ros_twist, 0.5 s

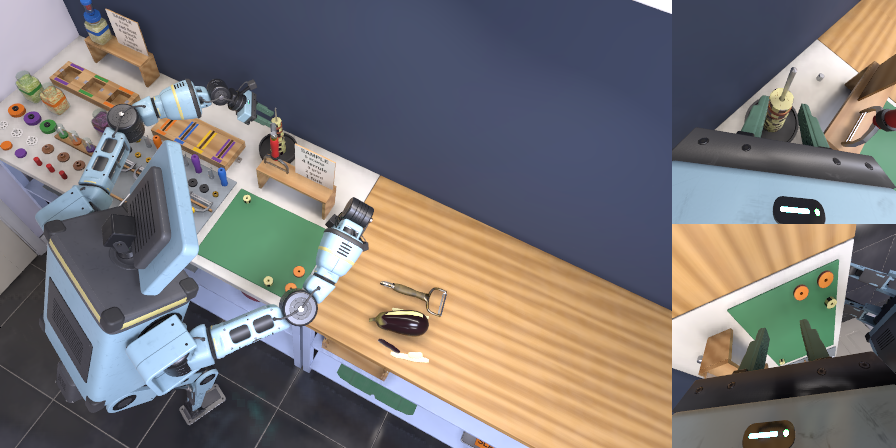R 611 -204 180, -26 26 -93, -94 -30 18, 44. L 752 297 196, 62 -45 -64, -59 -81 1, 42. Base. Camera 100 -737 1612, 35 34 -87, 77 -64 5

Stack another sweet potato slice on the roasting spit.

right_twist: {linear: {x: 0.000, y: 0.000, z: 0.000}, angular: {x: 0.00, y: 0.00, z: 0.00}}
right_gripper: {position: 0.044}
left_twist: {linear: {x: -0.199, y: -0.071, z: -0.003}, angular: {x: 0.00, y: -0.01, z: -0.03}}
left_gripper: {position: 0.050}
cmd_vel: {linear: {x: 0.000, y: 0.000}, angular: {z: 0.000}}
